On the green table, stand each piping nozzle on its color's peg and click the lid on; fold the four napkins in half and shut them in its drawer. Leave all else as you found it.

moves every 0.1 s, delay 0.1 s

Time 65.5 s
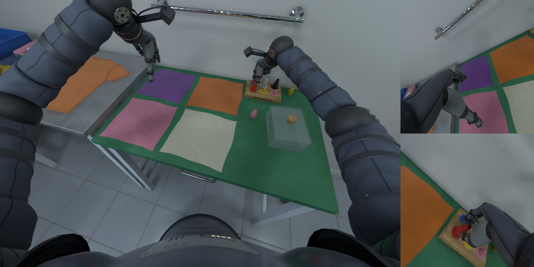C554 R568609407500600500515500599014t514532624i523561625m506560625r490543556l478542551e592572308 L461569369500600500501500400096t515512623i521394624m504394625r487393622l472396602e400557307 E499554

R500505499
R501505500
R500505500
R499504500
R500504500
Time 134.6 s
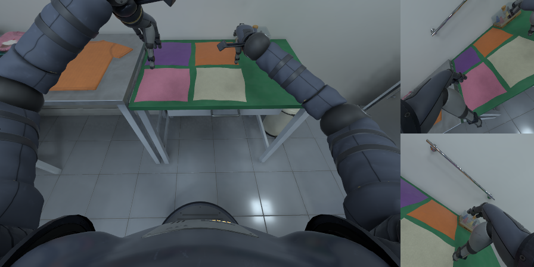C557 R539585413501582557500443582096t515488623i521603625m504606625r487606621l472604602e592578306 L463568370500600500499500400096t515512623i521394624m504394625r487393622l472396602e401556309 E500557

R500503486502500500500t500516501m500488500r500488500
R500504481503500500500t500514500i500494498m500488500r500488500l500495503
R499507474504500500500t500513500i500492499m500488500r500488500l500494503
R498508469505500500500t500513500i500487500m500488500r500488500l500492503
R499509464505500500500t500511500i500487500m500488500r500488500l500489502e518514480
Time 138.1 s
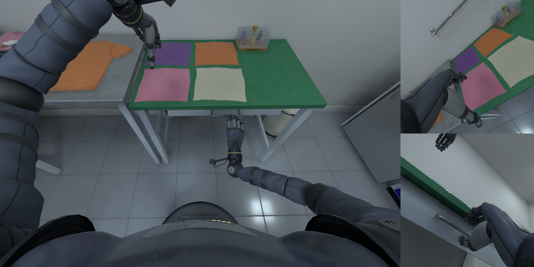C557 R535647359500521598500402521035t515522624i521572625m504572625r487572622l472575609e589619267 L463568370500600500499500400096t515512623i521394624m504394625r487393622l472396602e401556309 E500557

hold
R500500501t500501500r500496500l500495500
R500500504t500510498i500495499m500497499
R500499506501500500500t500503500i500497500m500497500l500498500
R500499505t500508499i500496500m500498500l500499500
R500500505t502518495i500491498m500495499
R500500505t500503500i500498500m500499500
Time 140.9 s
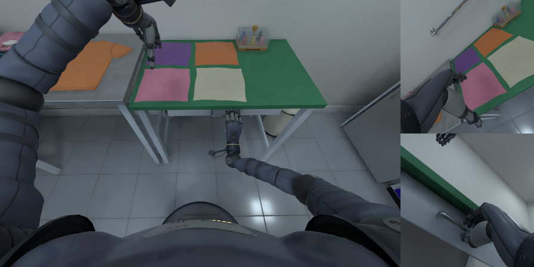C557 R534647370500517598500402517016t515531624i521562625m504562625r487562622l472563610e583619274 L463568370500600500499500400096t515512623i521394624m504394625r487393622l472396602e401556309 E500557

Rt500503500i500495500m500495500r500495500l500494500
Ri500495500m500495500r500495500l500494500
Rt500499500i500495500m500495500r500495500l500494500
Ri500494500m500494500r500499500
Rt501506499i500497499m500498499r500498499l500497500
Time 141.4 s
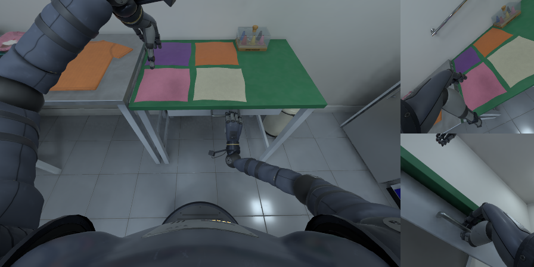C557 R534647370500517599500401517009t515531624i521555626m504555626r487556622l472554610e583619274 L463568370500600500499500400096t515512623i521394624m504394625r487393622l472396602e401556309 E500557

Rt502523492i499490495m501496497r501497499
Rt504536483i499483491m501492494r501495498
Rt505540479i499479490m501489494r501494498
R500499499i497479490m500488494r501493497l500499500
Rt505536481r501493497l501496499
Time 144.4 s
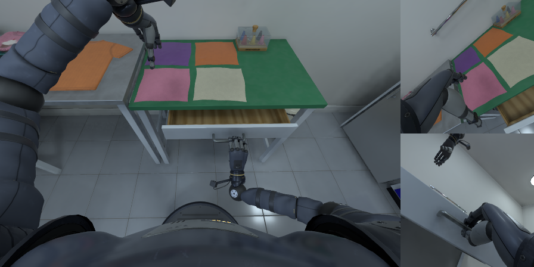C557 R535648334500517598499402517000t515537623i521551624m504551624r487554621l472552609e595620254 L463568370500600500499500400096t515512623i521394624m504394625r487393622l472396602e401556309 E500557

R500499476
R500499477
R500499478
R500499480
R500499483
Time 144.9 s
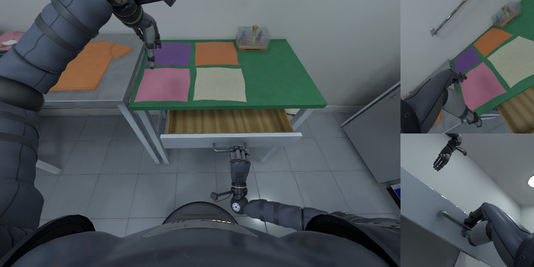C557 R535648322500517598499402517000t515537623i521551624m504551624r487554621l471552609e598620248 L463568370500600500499500400096t515512623i521394624m504394625r487393622l472396602e401556309 E500557

R500499485
R500499486
R500499488
R500499491
R500498494
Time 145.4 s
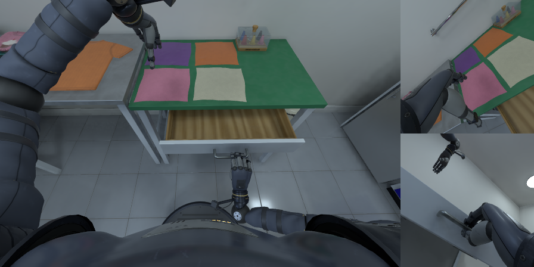C557 R535647315500517599499401517000t515537623i521551624m504551624r487554621l471552609e599620244 L463568370500600500499500400096t515512623i521394624m504394625r487393622l472396602e401556309 E500557

R500498496
hold
hold
hold
R500499497
R500499495
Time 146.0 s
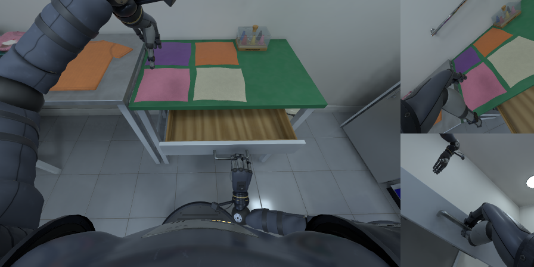C557 R535647314500517598499402517000t515537623i521551624m504551624r487554621l472552609e599620243 L463568370500600500499500400096t515512623i521394624m504394625r487393622l472396602e401556309 E500557

R500498494
R500498493
R500498493
R500498493
R500498493
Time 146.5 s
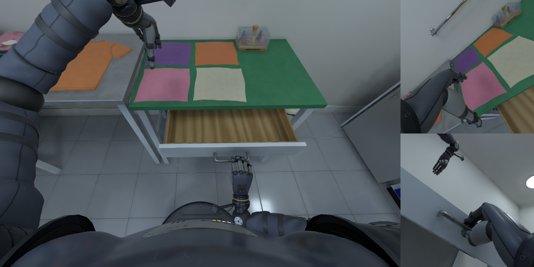C557 R535647311500517598499402517000t515537623i521551624m504551624r487554621l472552609e600619242 L463568370500600500499500400096t515512623i521394624m504394625r487393622l472396602e401556309 E500557

R500498493
R500498493
R500498493
R500499493
R500499494
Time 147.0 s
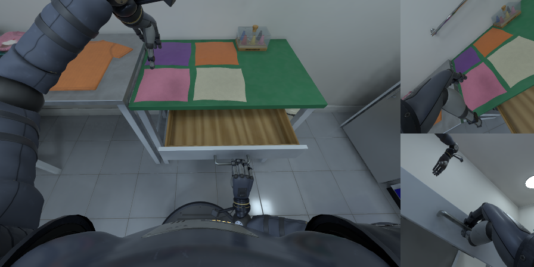C557 R535647308500517598499402517000t515537623i521551624m504551624r487554621l472552609e600619240 L463568370500600500499500400096t515512623i521394624m504394625r487393622l472396602e401556309 E500557

R500498493
R500498493
R500499493
R500499493
R500498493
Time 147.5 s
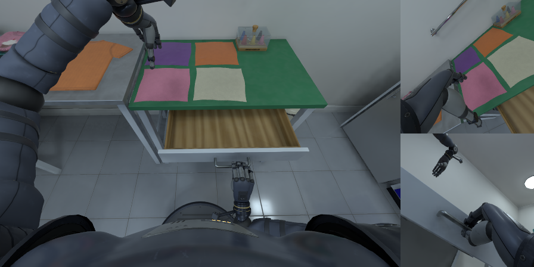C557 R535647304500517599499401517000t515537623i521551624m504551624r487554621l471552609e600619239 L463568370500600500499500400096t515512623i521394624m504394625r487393622l472396602e401556309 E500557

R500498493
R500499493
R500499493
R500499493
R500498493
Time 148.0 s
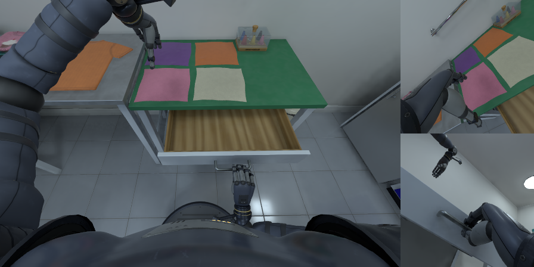C557 R535647302500517599499401517000t515537623i521551624m504551624r487554621l471552609e600619238 L463568370500600500499500400096t515512623i521394624m504394625r487393622l472396602e401556309 E500557

R500498493
R500499493
R500499493
R500498493
R500498493
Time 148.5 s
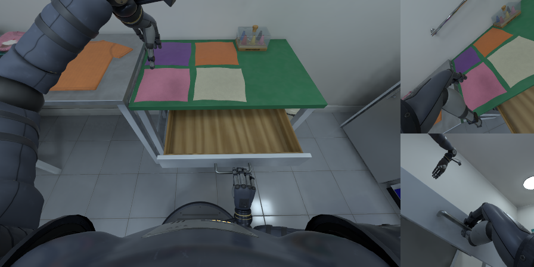C557 R535647299500517599499401517000t515537623i521551624m504551624r487554621l471552609e601619236 L463568370500600500499500400096t515512623i521394624m504394625r487393622l472396602e401556309 E500557

R500499493
R500499493
R500499493
R500499493
R500499493
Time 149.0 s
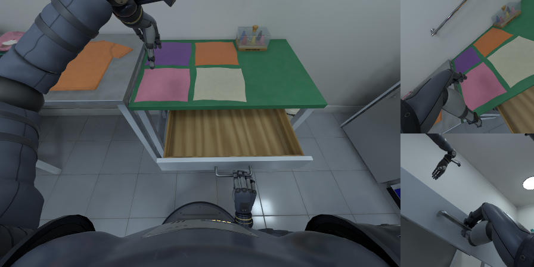C557 R535647295500517599499401517000t515537623i521551624m504551624r487554621l471552609e601619234 L463568370500600500499500400096t515512623i521394624m504394625r487393622l472396602e401556309 E500557

R500499494
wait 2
Rt504533484i498484492m500493496l501498499
Rt502516494i499493497m500497498r500498499l501499500
Rt500499500i500501500m500501500r500501500l500501500
Rt500499500i500502500m500502500r500502500l500502500
Rt500498500i500503500m500503500r500503500
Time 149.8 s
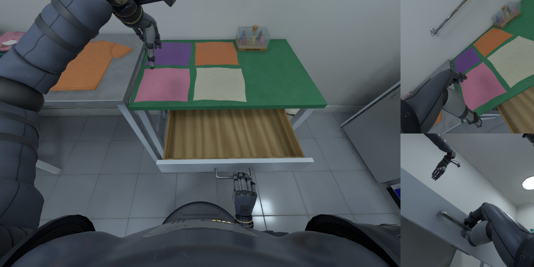C557 R535647294500517599499401517001t515536624i521552624m504552624r487555621l472552609e601619234 L463568370500600500499500400096t515512623i521394624m504394625r487393622l472396602e401556309 E500557

Rt500498499i500504500m500504500r500504500l500503500
Rt500492500i500511501m500511501r500509500l500513500
Rt500488500i500513501m500513501r501510500l500513500
R500500500t500492501i500511501m500511501r500509500l501512500
Rt500497500l501507500
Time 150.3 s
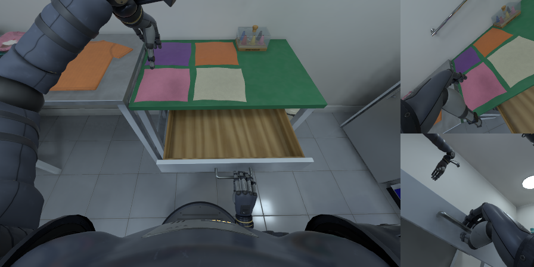C557 R535647294500517599500401517021t515527624i522563625m504563625r487564621l471564609e601619234 L463568370500600500499500400096t515512623i521394624m504394625r487393622l472396602e401556309 E500557

Rm500502500r500503500
Rt500501500
Rl500501500
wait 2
R500499496 Lt500495501i500505501m500506500r500506500l500504502
R500498492 Lt500489501i500512501m500512500r500512500l500509505
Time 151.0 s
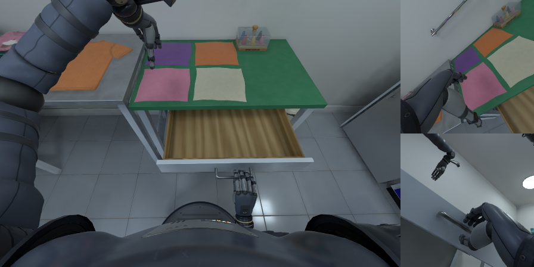C557 R535647294500517598500402517029t515524624i522568626m504569625r487570621l472571609e601619234 L463568370500600500499500400096t515512623i521394624m504394625r487393622l472396602e401556309 E500557

R500497488 Lt500488501i500513501m500512500r500512500
R500495487t500496500i499505500m500505500r500504500l500505500 L501500500t500487500i500511500m500512500r500512500l500506503
R501491491t500495500i499506500r500505500 L503503501t500488500i500511500m500512500r500512500l501509503
R501485496 L506507503500501500500t500488500i500511500m500512500r500512500l501510502
R501478500i500502500m500502500 L509511504t500487500i500511500m500512500r500512500l500511501
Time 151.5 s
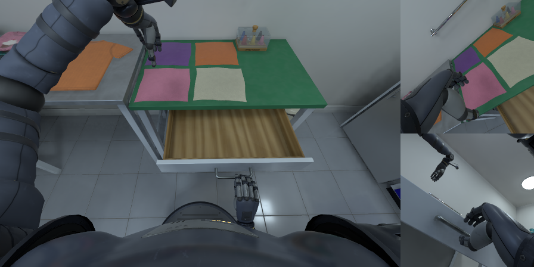C557 R535645289500517598500402517036t515521624i521572626m504572625r487573621l472575609e602617232 L464569371500600500499500400068t515495624i521412626m504411625r488411622l472407608e401556309 E500557

R501472503 L511513505500501500500t500499500i500502500m500504500r500506500l500507500
R502466506 L513515505500502500500t500490499i500505499m500502499r500505500l500507500
R503462511500500500500 L514516506500502500500t500499500i500504500m500503500r500503500l500504500
R504466520497499500500 L515517506500502500500t500497500i500505500m500505500r500504500l500504500
R506473528493498500500e518484515 L515517506500503500500t500499500
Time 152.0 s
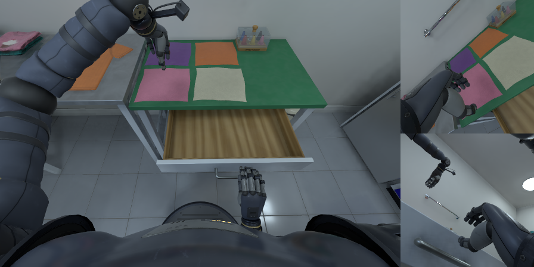C557 R536628291500518598500402518040t515519624i521574626m504574625r487575621l472576609e610612232 L470576373500600500496500400044t515482624i521423625m504421625r488423622l473421609e405560311 E500557

R507479536490498499500e518483519 L513515506501504500500t501487498i500506499r500501500
R507483541488498499500 L511513505501503500500t500498500i500501500
R508484544488497499500 L510512505500503500500t500493499i500504499m500503499
R508484545488497499500 L510512504500503500500t499505501i500498500m500501500
R508485546488498500500 L511512504500503500500
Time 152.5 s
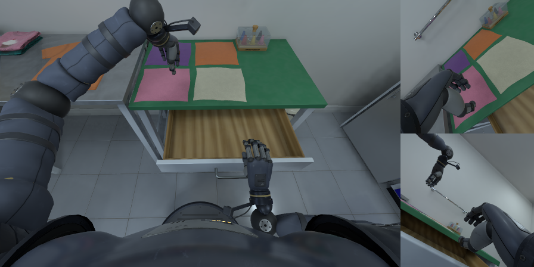C557 R540616314496539592497408539040t515519624i521574626m504574625r487575621l472576609e620600243 L478585377500600500490500401033t515476624i521429625m504427625r488425622l473423609e410564313 E500557

R508486545488498500500 L511512505500503500500i500497501m500499501
R508486546487497499500e510480524 L512513505500504499500
R508487546486497499500e508478527 L513515505500504500500
R507490542485498498500 L512514505501503500500
R506492537484499498500 L510511505501503500500
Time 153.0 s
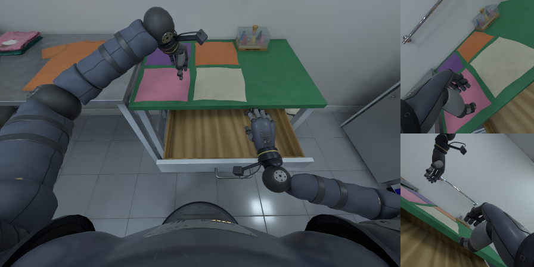C557 R544610338492560579494420560040t515519624i521574626m504574625r487575621l472576609e625590256 L484592379500600500483500401039t515480624i521426626m504426626r488425622l473423609e415568314 E500557

R505494533483499498500 L509510503500503500500
R505495532483498497500 L508510503500502500500
R505497532483498497500 L508510504500502500500
R504498531484499498500 L509510504500502500500
R503499530484499498500e494484528 L509510504500502499500
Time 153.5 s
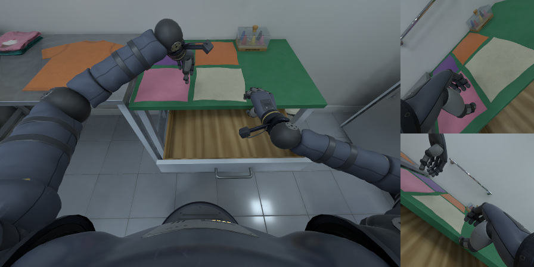C557 R547608355493582556488443582040t515519624i521574626m504574625r487575621l472576609e624583269 L489598382499600500478500402039t515480624i521426626m504426626r488425622l473423609e419570315 E500557

R503499529483498497500 L509510504500502499500
R503498528483498497500 L509510504500502500500
R503499527483499498500 L509510503500503500500
R503500527484499498500 L509510503501503500500
R502500526485498498500 L508510503501502500500
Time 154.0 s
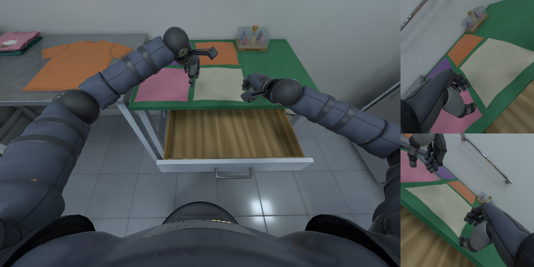C557 R549608369496595530484469594040t515519624i521574626m504574625r487575621l472576609e619576282 L494603383500600500474500403039t515480624i521426626m504426626r488425622l473423609e422572315 E500557

R502500523486499498500 L507509503500502500500
R501499520488499498500 L506507503
R501499516490499498500 L505505502500501500500
R501500512493499499500 L504504502
R501500508495499499500 L503503501500501500500
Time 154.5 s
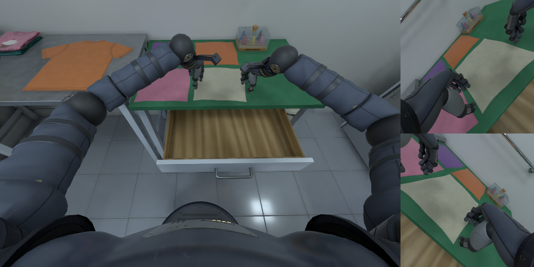C557 R550609380499600505481495598040t515519624i521574626m504574625r487575621l472576609e610572295 L498608385500600500471500404039t515480624i521426626m504426626r488425622l473423609e426574315 E500557

R501499506497500499500 L502502501
hold
hold
hold
hold
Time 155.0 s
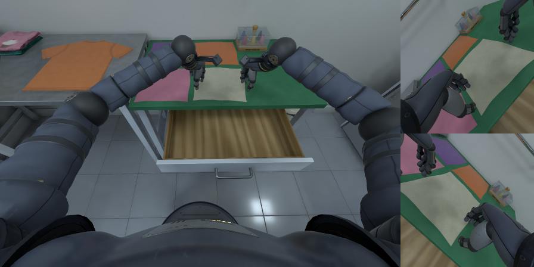C557 R550609383500600500480500598040t515519624i521574626m504574625r487575621l472576609e607571298 L499609386500600500470500404039t515480624i521426626m504426626r488425622l473423609e427574316 E500557

B501500500
B509500500
L500500500 B524500500
B539500500
B548500500
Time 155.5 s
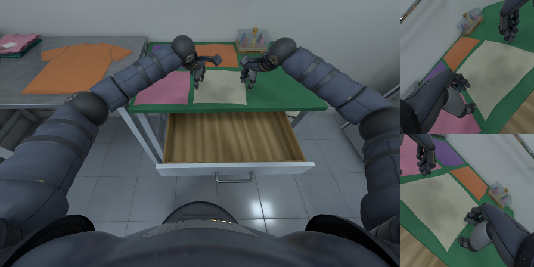C557 R550608383500600501480499598040t515519624i521574626m504574625r487575621l472576609e607571299 L499608386500600500470500404039t515480624i521426626m504426626r488425622l473423609e427574317 E500557

B548500500
B541500500
B529500500
B513500500
hold
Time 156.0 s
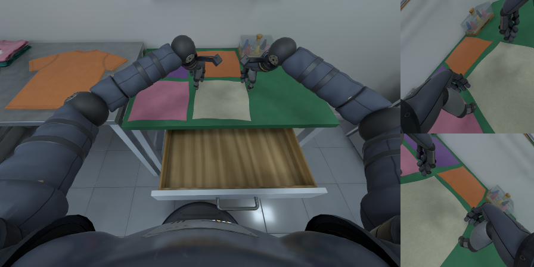C557 R550609382500600500480500598040t515519624i521574626m504574625r487575621l472576609e607571296 L499609385500600499470499404039t515480624i521426626m504426626r488425622l473423609e427574314 E500557

hold
hold
hold
hold
hold
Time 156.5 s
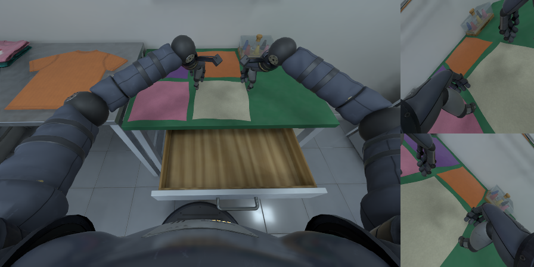C557 R550609382500600500480500598040t515519624i521574626m504574625r487575621l472576609e607571297 L499609385500600500470500404039t515480624i521426626m504426626r488425622l473423609e427574315 E500557

hold
R500502498t500499500i500501500m500501500r500501500l500502500 L500502498t500502500i500499500m500499500r500499500l500499500
R500505498 L500505497
R500508496l500501500 L500508496
R500511494 L500511494
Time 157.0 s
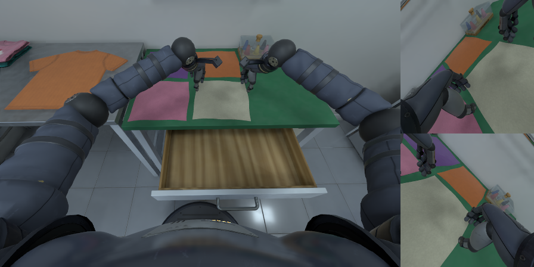C557 R550610382500600500480500598041t515519624i521575626m504575625r487575621l472578609e608571297 L499610385500600500470500405041t515481624i521425626m504425626r488425622l473422609e426575315 E500557

R499513493 L500513492
R499514493 L500514492
R500515494 L500515494
R500515495 L501515495
R500514497 L501513497
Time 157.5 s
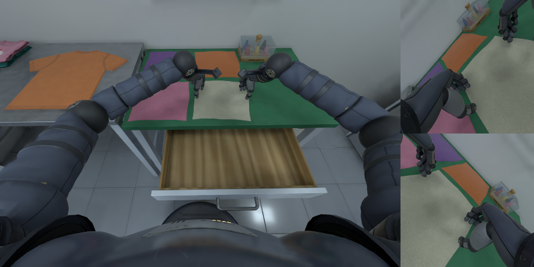C557 R550618379500600500480500598041t515519624i521575626m504575625r487576621l472578609e609575295 L499618381500600500470500404042t515482624i521425626m504425626r488424622l473422609e425579313 E500557

R500512499 L500512499
R500508500 L499509500
R500506500 L500506500
hold
hold
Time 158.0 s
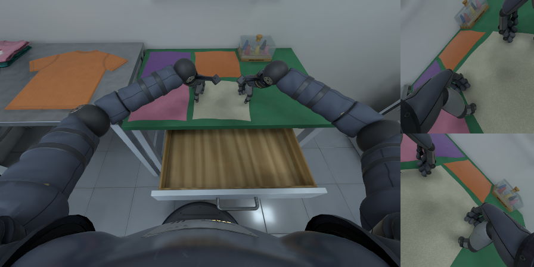C557 R550623378500600500480500598041t515519624i521575626m504575625r487576621l472578609e609577294 L499623381500600500470500404041t515482624i521425626m504425626r488424622l473422609e425582312 E500557

hold
R499500500 L500501500
R499502500 L500502500
L500504500
R500502500 Lm500499500
L500505499
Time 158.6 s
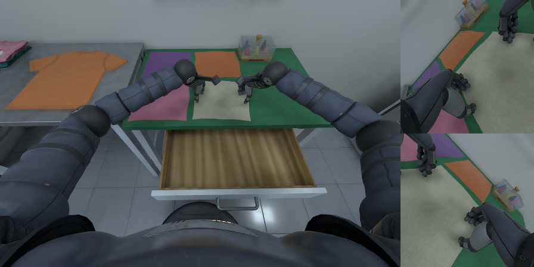C557 R550623378500600501480499598042t515519624i521575626m504575625r487576621l472578609e609578294 L499623381500600501470501404041t514482624i521425625m504425625r488424622l473422609e425582312 E500557

R500503500
Lt501500500
R501504500 Lt501500500m500499500
Rt501500501
R500504500499500500500 L500504500
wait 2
Rt501499500
Lm500499501
Lt502500501
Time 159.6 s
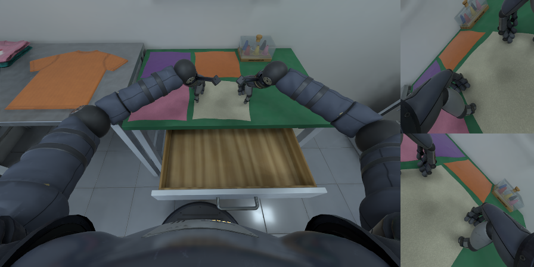C557 R550623378500600500480500598041t515519625i521575626m504575625r487576621l472578609e609577294 L499623381500600501470501404042t514482624i521425625m504425625r488424622l473422609e425582312 E500557

Rt501503500i500498500m500499500r500494500l500494500 Lt501496500i500502500m500501500r500506500l500506500
Rt501509499i500495499m500498500 Lt501488498i500507499m500503499
Rt501514497i500492498m500497499 L500505500t502481496i500511498m500505499l500506500
Rt501515497i500493499m500496499r500498500l500498500 Li500510498r500503500
Rt502518496i500492499m500493499r500498500l500498500 Lt501487497i500512498m500505499r500503500l500503500
R501503499t501511497r500497500l500497500 Lt499512503i500500501m500500501r500498500l500498500
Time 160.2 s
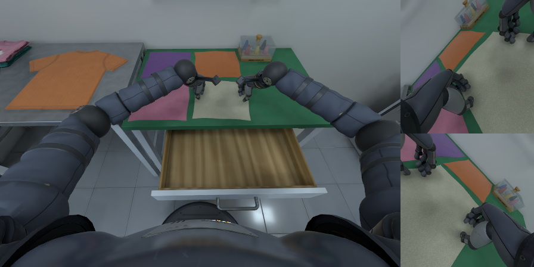C557 R550623378500600500480500598023t516532622i521567624m504574624r487569621l472572609e609578294 L499623381500600501470501404019t516464621i521430625m504429624r488431622l472429609e425582312 E500557

Rt501507498i500495499m500493499r500497500l500496500 Lt499510503i500497501m500499501r500502500l500502500
R501504499t498486504i500505502m500497501r500501500l500501500 Lt499512503i500497501m500502501r500499500l500499500
Rt499489504i500504502m500501501r500498500l500498500 L499505499t499503501i500501501m500504501r500502500l500502500
Rt499497502i500501501m500500501
R501505499t500495502i500503501m500497501r501500500l501500500 Lt500497500i500501500m500501500r500504500l500503500
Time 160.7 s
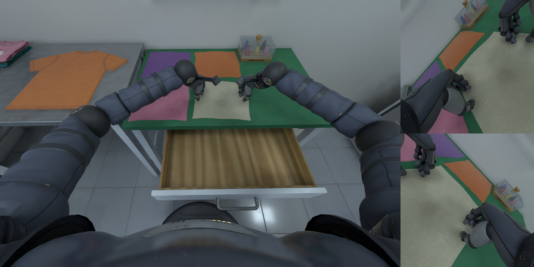C557 R550623379500600501480499598021t515532623i521564625m504570625r487566621l472568609e609578294 L499623381500600501470501405027t515473624i521432626m504429626r488432622l472430609e425583312 E500557

Rt499494502m500496501r500501500 Lt501488497i500506498m500504498r500504500l500504500
Rt500497501i500501500m500495500r500499500l500499500 Lt502480494i500510497m500507498
Rt500501500i500498500m500499500r500495500l500495500 L499506500t502476492i500512497m500508498
Rt501509498i500494499m500498499 Lr500501500
Rt501514496i500492498m500496498 L499505499t500494498m500507499r500502500l500502500
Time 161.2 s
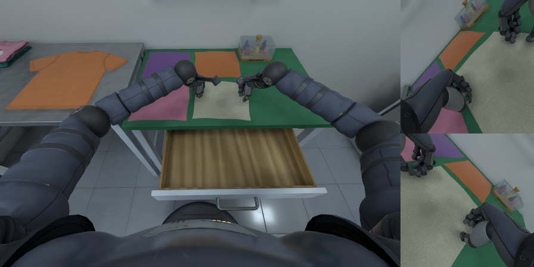C557 R550623379500600501480499598021t515531624i521565625m504569626r488564621l472566609e609578294 L499624381500600501470501405001t517453618i521442623m504432624r488436622l472434609e425583312 E500557

R501505499t502520493i500490497m500493498 Lt499514505i500496501m500498501r500502500
Rt501516494i500492497r500499500l500499500 Lt499507504i500500501m500499501r500502500l500503500
R501504499t502518491i500490496m500491498 L499505499t499512505i500495502m500498502
R500500500500500500500t499486505i500504502m500503501 L500500500500500500500t500497500i500500501m500501501l500501500
R500500501t500494503i500500501m500501501r500499500l500499500 Lt502485494i500506498m501505499r500502500l500501500
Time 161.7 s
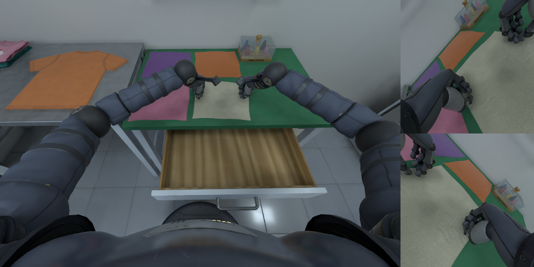C557 R550624378500600501480499598000t516549618i521557623m504563623r488561621l473563609e609578294 L499623381500600501470501405009t515461623i521441624m504434624r488439622l472437609e425583312 E500557

R500500501t501507498i499493498m500498500r500498500l500498500 Lt503477490i499512496m501507498l500501500
Rt503524488i499488495m500493498 Lm500507498r500502500l500502500
Rt503522489i499488495m500493498r500498500l500498500 Lt502487494m500504499
Rt500485504i500505502m500501502r499500500l499500500 Lt500517505i500496501m500497502r500499500l501500500
Rt500485506m500504503l500500499 Lt500515506i501496502r500501500
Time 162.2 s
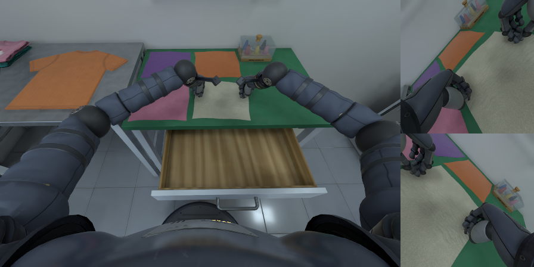C557 R550623378500600501480499598000t515550619i521556624m504559622r488559621l473561609e609578294 L499623381500600501470501405000t515450619i520443624m504441623r488441622l472439609e425583312 E500557

Rt500493504i501500501m500499502r500495500l500495500 L500501501t500507504i501501501m500501502r500505500l500505500
Rt500501502i501498501m500497501r500495500 Ll500504500
Rm500495500r500495500 Lt500496500i500504500m500504500r500505500l500505500
R500503500t500504500i500495500m500495500r500495500l500495500 L500503500t500496500i500504500m500505500r500505500l500505500
R500504501t500506500i500495500m500495500r500495500l500495500 L500504500t500495500i500504500m500505500r500505500l500505500
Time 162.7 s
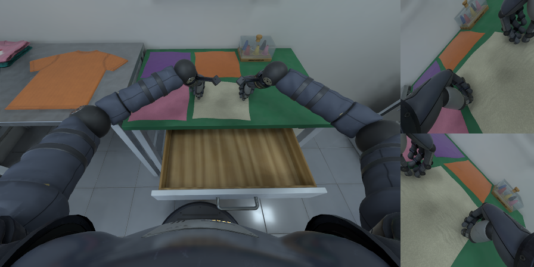C557 R550623379500600501480499598001t515540625i521555625m504557625r487553622l472555609e609578294 L499623381500600501470501405001t515460625i521445625m504442625r488447622l473445609e425583312 E500557

R500505501t500507500i500495500m500495500r500495500l500494500 L500505501t500494500i500504500m500505500r500506500l500505500
Rt500504499i500495499m500495500r500496500 Li500504500m500505500l500505500
Rt501501499i499494499m500495500 Lt501494499i500505499m500505500l500503500
Rm500495500 Li500506499m500505500
R501505501t502517496i499494498m500498499 Li499504499m500503500
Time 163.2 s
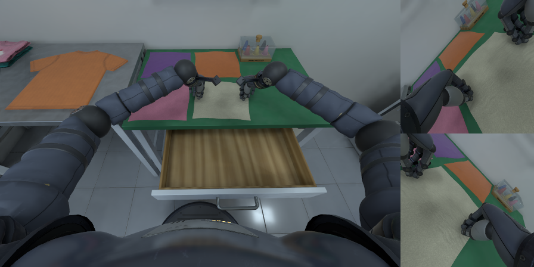C557 R550623379500600501480499598000t514540626i521550626m504550626r487548622l472549609e609578294 L500623381500600501470501405000t514459626i522449626m504449626r488453622l472451609e425583313 E500557

Rt504533487i498487494m501495496 Lt502478492i498511496m500506497
Rt506546477i498480490m501492494 Lt505463483i497519491m501509495
Rt507546474i499476488m501490494 L499505502t507453474i497525487m501512493
hold
Lt507458475
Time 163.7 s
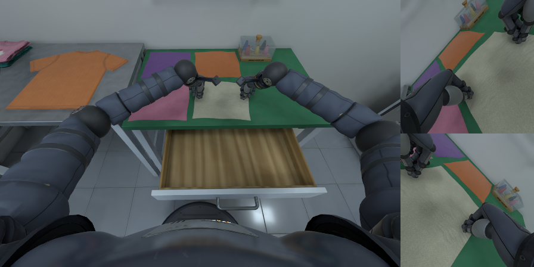C557 R550623379500600501480499598000t513547624i520551626m503550625r487547622l472549609e609578294 L499623381500600501470501405000t514453624i522450625m505452625r488453622l472451609e425583313 E500557

hold
L499504501
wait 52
R499501501 L499502501
R499499501 L499499501
R499495501 L499495501
R500491500 L499492501
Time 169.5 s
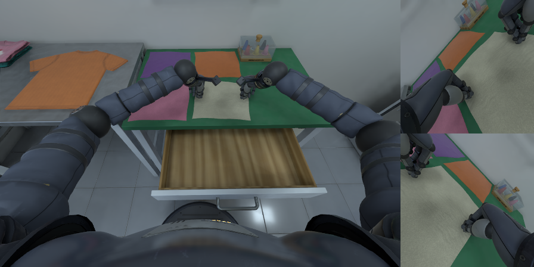C557 R550623378500600501480499598000t513548624i521551626m503550625r487547622l472549609e609578294 L499623381500600501470501405000t513452624i522450626m504451625r488453622l472451609e425583312 E500557

R500490499 L500490500
R500491499 L500490499
R500492500499500500500 L500491500
R501492500t502495500i500500499m501501500r500504500l501504500 L500492500t502505500i499499500m500498500r500496500l500496500
R500493500i501500500m500501501 L500494500t501506500i500499501m499498501
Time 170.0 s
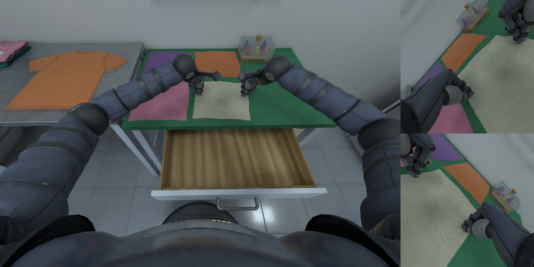C557 R550618378500600500480500598000t513548624i521551626m503550625r487547622l472549609e609576294 L499618381500600501470501405000t513452624i522450626m504451625r488453622l472451609e424581313 E500557

R500494500t501495500i501500500r500503500l500503500 L500495500
Rt501505497i500496499m500499500 Lt500496497i500504499m499500500
Rt500503498i500498499 Lt500497499i500502500
Ri500498499
Rt501504499i500497499 Lt501497499
